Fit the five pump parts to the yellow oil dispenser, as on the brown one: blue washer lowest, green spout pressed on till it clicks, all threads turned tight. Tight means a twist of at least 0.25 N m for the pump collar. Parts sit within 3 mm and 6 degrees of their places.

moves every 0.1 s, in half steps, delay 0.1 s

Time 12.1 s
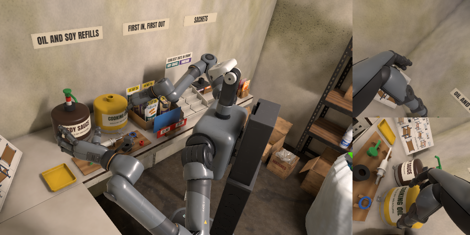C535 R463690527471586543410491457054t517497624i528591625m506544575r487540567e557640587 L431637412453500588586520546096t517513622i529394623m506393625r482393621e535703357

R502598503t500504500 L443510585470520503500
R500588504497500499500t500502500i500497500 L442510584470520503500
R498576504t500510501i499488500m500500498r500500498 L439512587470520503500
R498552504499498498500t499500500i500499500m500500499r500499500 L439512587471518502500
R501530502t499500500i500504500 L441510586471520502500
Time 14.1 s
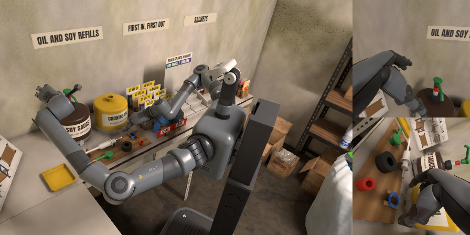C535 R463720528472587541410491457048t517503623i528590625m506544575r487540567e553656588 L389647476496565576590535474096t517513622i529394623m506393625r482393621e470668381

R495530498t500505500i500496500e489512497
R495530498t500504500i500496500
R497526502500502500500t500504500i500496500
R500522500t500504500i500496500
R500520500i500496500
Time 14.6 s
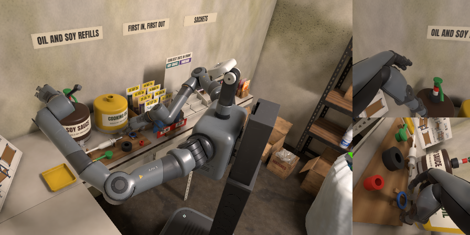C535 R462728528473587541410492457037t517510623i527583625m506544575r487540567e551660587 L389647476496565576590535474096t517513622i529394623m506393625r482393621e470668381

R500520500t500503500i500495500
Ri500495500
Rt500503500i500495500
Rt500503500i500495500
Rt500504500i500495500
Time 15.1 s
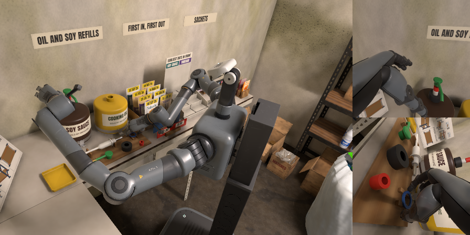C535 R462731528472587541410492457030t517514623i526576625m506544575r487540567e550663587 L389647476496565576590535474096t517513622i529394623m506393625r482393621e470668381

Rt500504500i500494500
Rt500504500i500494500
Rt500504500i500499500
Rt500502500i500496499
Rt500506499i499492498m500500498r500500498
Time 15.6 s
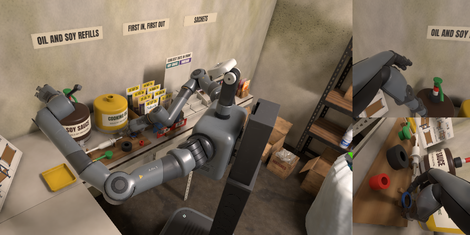C535 R462731528472587541410491457024t517517624i526572625m506544575r487540567e550662587 L389647476496565576590535474096t517513622i529394623m506393625r482393621e470668381

Rt501510498i499488497m500500497r500500497
R501496502m500500497r500500497
R501470502t501511499i499488498m500500497r500500497
R498438501m500500497r500500497
R490414506500502500500t502511499i499489498m500500497r500500497e507444501 L500498500
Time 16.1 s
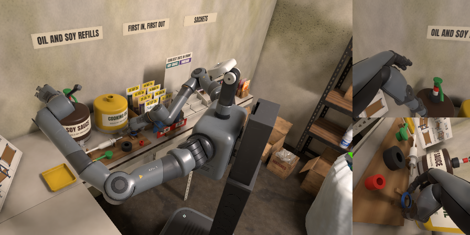C535 R462727529472587541410491457020t516519623i525568625m506544571r487540563e551661587 L389647476496565576590535474096t517513622i529394623m506393625r482393621e470668381

R482402513500506500500t501508499i500493498m500500497r500500497e505436497
R478396517500508500500t500506499i499495499m500500497r500500497e510436497
R482416513500506500500t499499501i500502502m500500506r500500506
R491458508t499499502i500503503
R498490504t499500501i500501502
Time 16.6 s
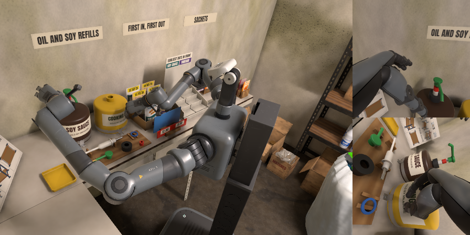C535 R457703532474587542408491462004t517530623i525558624m506544571r487540563e553646587 L389647476496565576590535474096t517513622i529394623m506393625r482393621e470668381

Rt500504500i500497500m500500502
R500500500t500506500i499495500r500500501
Ri499495500
Rt500504500i500495500
Rt500504500i500495500
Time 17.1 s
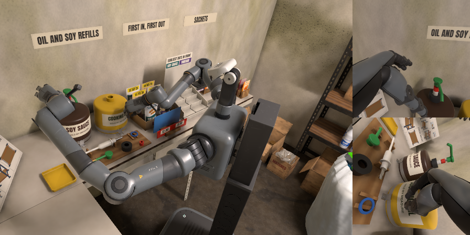C535 R457703532474587542408491462000t517535624i524554625m506544575r487540567e553646587 L389647476496565576590535474096t517513622i529394623m506393625r482393621e470668381

R502502499t500499500i500503500
R506514499t500492500i501512500
R510526497500498500500t500486500i502518500
R511530496t500483500i502519500
R511532496500496500500t500482500i502518500
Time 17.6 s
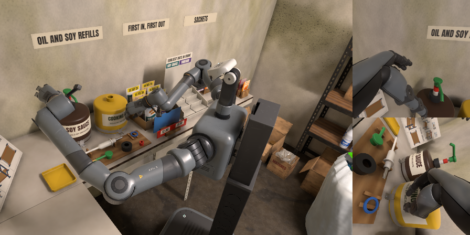C535 R459706532474587542408491461011t517527624i525566625m506544575r487540567e553647587 L389647476496565576590535474096t517513622i529394623m506393625r482393621e470668381

R513532495t500482500i502518500
R513530495500498500500t500483500i502516500
R511532496t500489500
R511532496500498500500
R511532496500496500500
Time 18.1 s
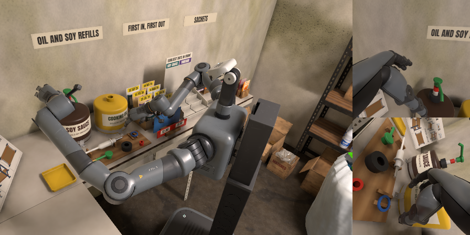C535 R462715530473587542409491459047t517503624i527590625m506544575r487540567e553652588 L389647476496565576590535474096t517513622i529394623m506393625r482393621e470668381

R512530493
R511530496e501514502
R508530498500498500500e501512502
R503524501e501512502
R501520502e499510503
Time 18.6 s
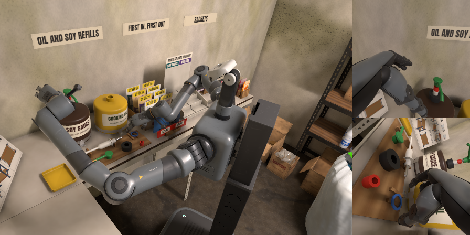C535 R464723529472587541410491457048t517502624i528590625m506544575r487540567e554657589 L389647476496565576590535474096t517513622i529394623m506393625r482393621e469669381

R499520503e496506500
R498518504e497510499
R497516502
R495512503
R498508504
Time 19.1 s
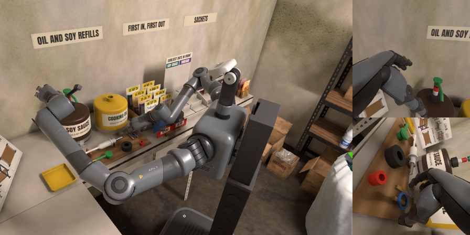C535 R464728530472587541410491457048t517502624i528590625m506544575r487540567e553660588 L389647476496565576590535474096t517513622i529394623m506393625r482393621e470668381

R501506502
hold
hold
hold
R500504500t500504500i500496500
R500510500
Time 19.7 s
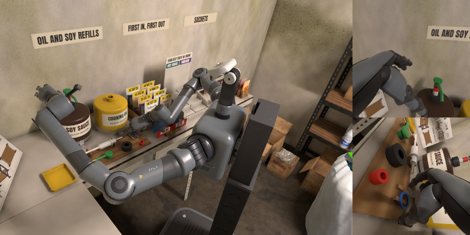C535 R464729530472587541410491457048t517502624i527590625m506544575r487540567e553661588 L389647476496565576590535474096t517513622i529394623m506393625r482393621e470668381

R499510498i500496500
R496506498t500503500i500496500
R495504498t500503500i500496500
R494502497t500503500i500496500
R494500494t500503500i500496500
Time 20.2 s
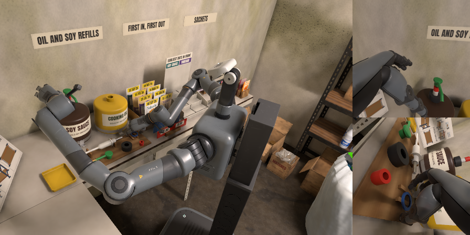C535 R463731530472587541410491457039t517508624i527583625m506544575r487540567e552662588 L389647476496565576590535474096t517513622i529394623m506393625r482393621e470668381

R494500494i500495500
R494500497t500502500i500495500
R494500497t500503500i500495500
Rt500503500i500495500
R499498498t500503500i500495500
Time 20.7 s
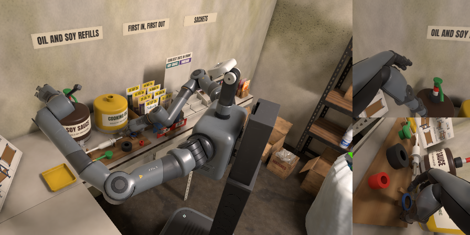C535 R461732529472587541410491457032t517511624i526576625m506544575r487540567e550663587 L389647476496565576590535474096t517513622i529394623m506393625r482393621e470668381

Rt500504500i500494500
Rt500504500i500494500
R500500500t500505500i500494500
Rt500501500i500498500
Rt500504499i499495498m500500499r500500499
R500492500t500508499i499491497m500500497r500500497
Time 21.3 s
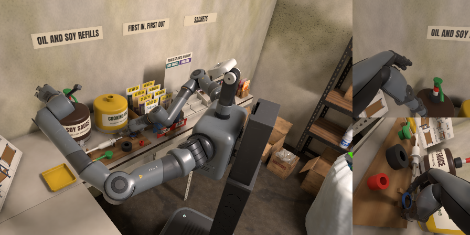C535 R461731528472587541410491457025t517515624i526570626m506544575r487540567e550663587 L389647476496565576590535474096t517513622i529394623m506393625r482393621e470668381

R500482500t501511499i499489497
R500466500m500500497r500500497
R498452501t502512499i499490498m500500497r500500497e505468502
R494432506500502500500m500500497r500500497e508454502
R488414511500504500500m500500497r500500497e508444498
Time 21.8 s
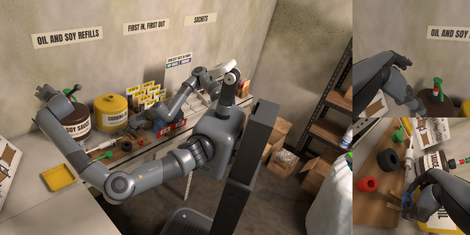C535 R460723529472587541410491457023t516516624i525569625m506544570r487540562e551659587 L389647476496565576590535474096t517513622i529394623m506393625r482393621e470669381

R485402513500506500500e506442494
R480398514499508498500t502510498i499489497m500500497r500501497e506444494
R480400514499508498500e507444492
R479400516500506500500t502510499m500500497r500501498e507446489
R473402522501508502500e505452488
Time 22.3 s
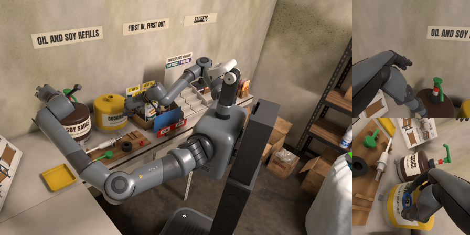C535 R456696533475587542408492462023t516516623i525569625m506544566r487541558e553644586 L389647476496565576590535474096t517513622i529394623m506393625r482393621e470668381

R463408528501508502500m500501498r500501499
R448428538500508500500
R435450551500510500500
R423478559500510500500
R422504560500508500500e462508485
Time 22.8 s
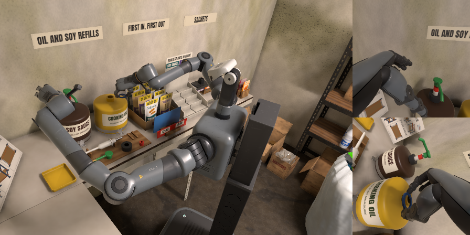C535 R442677543478587544405491470024t516516624i525568625m506545564r487542557e550635583 L389647476496565576590535474096t517513622i529394623m506393625r482393621e470668381

R431518553501506502500e465512487
R442520544501504502500e468514488
R462518531501502502500
R478512517501502502500
R491504508
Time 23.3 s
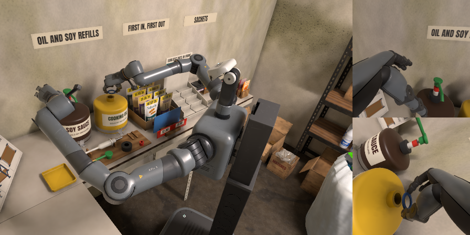C535 R426681555481587545404492475024t516516624i525568625m506545564r487542557e541638579 L388647476496565576590535475096t517513622i529394623m506393625r482393621e470668381

hold
hold
R500514491501500502500
R497526483502500503500
R498526488
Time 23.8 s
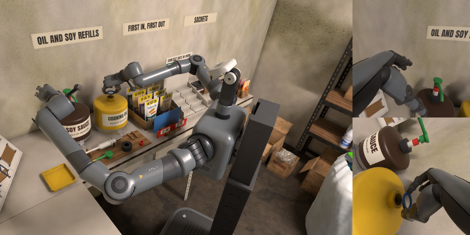C535 R425683554480587546404491475024t516516624i525568625m506545564r487542557e540639579 L389647476496565576590535474096t517513622i529394623m506393625r482393621e470668381

R500518496
R502514499
R501512502
R500508500
R500504500
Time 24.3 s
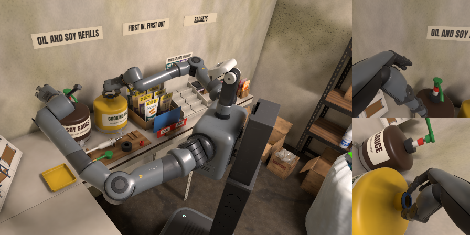C535 R425687553479586546404490475024t516516624i525568625m506545564r487542557e539641579 L389647476496565576590535474096t517513622i529394623m506393625r482393621e470668381

hold
hold
Rt501506499i499495499
Rt500499500i500499500
Ri500501500
Rt500498500i500502500
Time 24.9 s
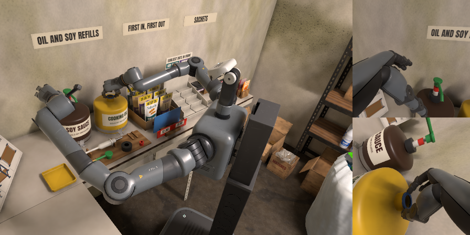C535 R425688553479586546404490475025t516515624i526569625m506545564r487542557e539642579 L389647476496565576590535474096t517513622i529394623m506393625r482393621e470668381

Rt500498500i500502500
Rt500497500i500502500
Rt501497500i501508500m500499504r500499504
Rt501500500m500500506r500498506
Rt500502500m500500506r500498506
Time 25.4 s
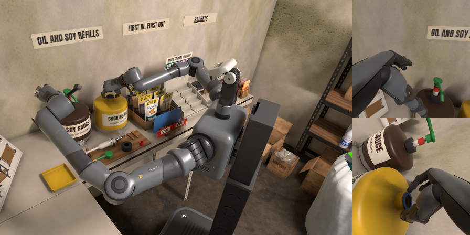C535 R425688553479586546404490475032t517511624i526576625m506544566r487541559e539642579 L389647476496565576590535474096t517513622i529394623m506393625r482393621e470668381

Rt500502500m500500506r500499505
Rm500499505r500500504
hold
R501484497m500500502
R505460493498502501500
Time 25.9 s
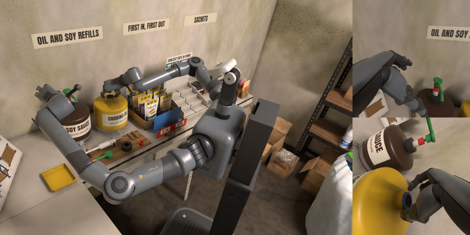C535 R425688553479586546404490475031t517513624i526579625m506543574r487540566e539642579 L389647476496565576590535474096t517513622i529394623m506393625r482393621e470668381

R513458483492510502500
R524478470486520503500e502484496
R531498462481526504500
R534506458479528503500
R534510458479528503500
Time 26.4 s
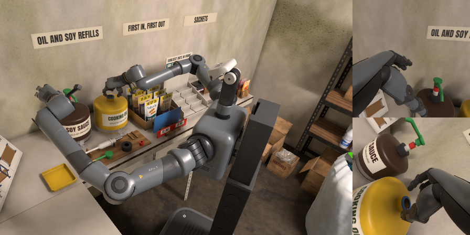C535 R431682546483591539401485492031t517513624i526579625m506544575r487540566e540638578 L389647476496565576590535474096t517513622i529394623m506393625r482393621e470668381

R534510455480528505500
R534510455480528505500
R535510457479528503500
R534512458479528503500e493500495
R530514460480528505500e493498495
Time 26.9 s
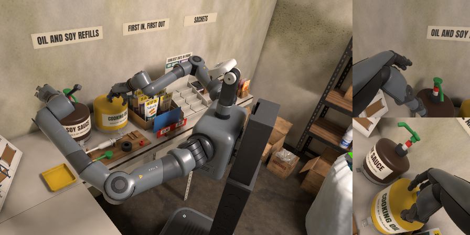C535 R441684533488596523404483521031t517513624i526579625m506544575r487540566e539640578 L389647476496565576590535474096t517513622i529394623m506393625r482393621e470668381

R529518465480528505500
R528522468479530503500
R525526472479530503500
R520530475479528503500
R518534478480528505500
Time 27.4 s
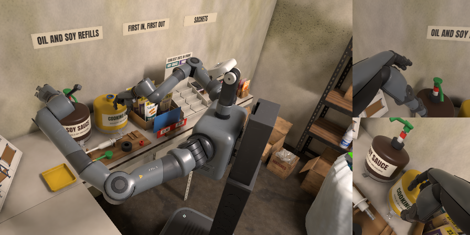C535 R448691524488599507414486550031t517513624i526579625m506544575r487540566e536642577 L389647476496565576590535474096t517513622i529394623m506393625r482393621e470668381

R517538481480528505500
R514542485480528505500
R512544489478528506500
R509548492477528504500e497526502
R507552496479528503500
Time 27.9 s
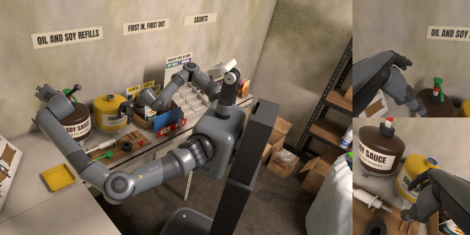C535 R452702519483598491432495573031t517513624i526579625m506544575r487540566e534650577 L389647476496565576590535474096t517513622i529394623m506393625r482393621e470668381

R503556498480528505500
R503558501480528505500
R501556502481526504500
R501548502483522503500
R501536502488518502500
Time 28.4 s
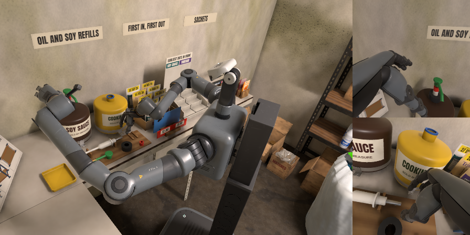C535 R453717518476594477453509588031t517513624i526579625m506544575r487540566e533660577 L389647476496565576590535474096t517513622i529394623m506393625r482393621e470668381

R501522502492512502500
R503514501497506502500
R502506499498502501500
R500500500
hold
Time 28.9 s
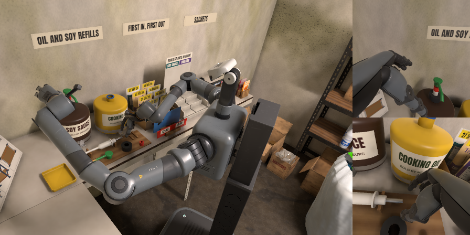C535 R453721518473593474459513590031t517513624i526579625m506544575r487540566e534665578 L389647476496565576590535474096t517513622i529394623m506393625r482393621e470668381

hold
hold
R491510496t500503500i500497500e492500493
R481518490t500505500i499495500e483504487
R477522488t500505500e482510485
R480522488t500504500i499495500e481510483
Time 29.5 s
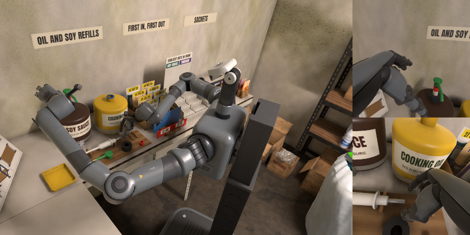C535 R451723517473593474459513590028t517516624i526576625m506544575r487540566e532665576 L389647476496565576590535474096t517513622i529394623m506393625r482393621e470668381

R483520491t500504500i499495500
R486516492t500504500i499495500
R488516491t500504500i499495500
R491516492t500504500i499495500
R494510497t500504500i499495500
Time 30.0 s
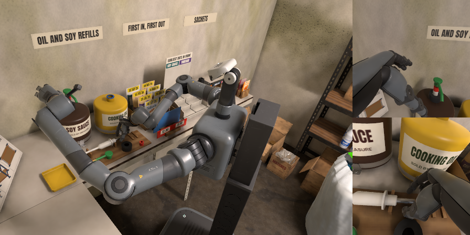C535 R446728515473593474459513590018t517522624i525569625m506544575r487540566e528668572 L389647476496565576590535474096t517513622i529394623m506393625r482393621e470668381

Rt500504500i499495500
Rt500505500i499495500
Rt500505500i500494500
Rt500505500i499494500
Rt500505500i499494500
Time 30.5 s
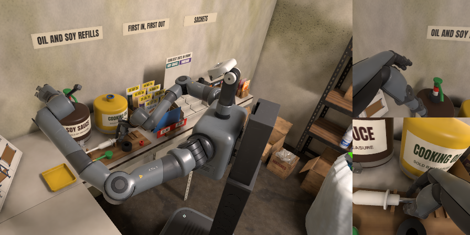C535 R445730514473593474459513590007t517528624i525561625m506544575r487540566e527669572 L389647476496565576590535474096t517513622i529394623m506393625r482393621e470668381

Rt500505500i499494500
Rt500500499i499494500
Rt501504499i500496498
R500500500t501507498i500494497m500500497r500500497
Ri500496497
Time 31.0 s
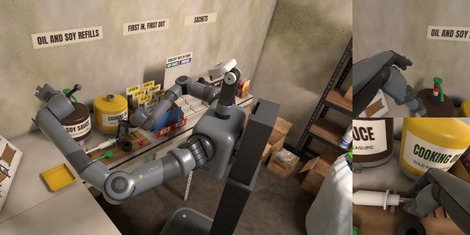C535 R445730514473593474459513590002t517530624i524554626m506544575r487540566e527669572 L389647476496565576590535474096t517513622i529394623m506393625r482393621e470668381

Ri500496499m500500497r500500497
R500494500m500500497r500500497
R499474498t501505499m500500497r500501498
R497452495
R497442490
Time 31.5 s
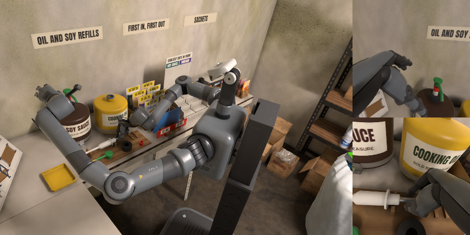C535 R445728514473593474459513590001t517532623i524555626m506544570r487541562e527668572 L389647476496565576590535474096t517513622i529394623m506393625r482393621e470668381

R496440489e493470495
R491432484e488462491
R486424480
R481420474
R476418470
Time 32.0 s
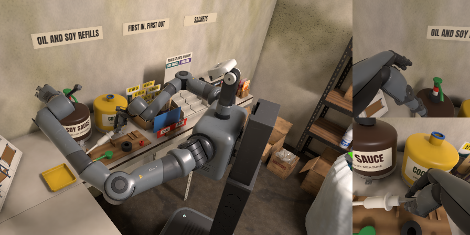C535 R443710510473593474459513590000t517532623i524555625m506544569r487541561e525660570 L389647476496565576590535474096t517513622i529394623m506393625r482393621e470669381

R471424466
R468428463e473460460
R461432460
R459434456
R467430461i500494498
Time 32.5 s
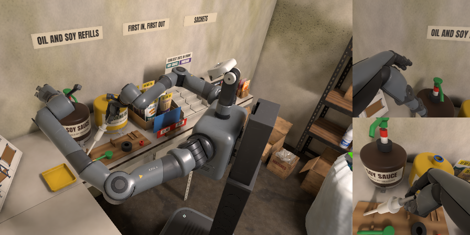C535 R434689501473593474459513590000t516533623i524555625m506544569r487541561e517650559 L389647476496565576590535474096t517513622i529394623m506393625r482393621e470668381

R474422471t501505499r500500499
R487426485t501506499i499493497m500500499
R496434498t501507499i499492497m500500498r500500498
R501452502m500500498r500501498
R501472502t502508498m500500498e502484496
